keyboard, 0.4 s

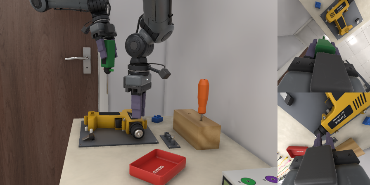R 4 221 789, 0 100 1, 38 -1 93, 18. L -117 57 1046, 24 95 -22, -64 -1 -77, 46. Base. Camera 297, 0 19 98, 100 -2 0

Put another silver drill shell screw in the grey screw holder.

R> a50 f8 w25 q29 L> x9
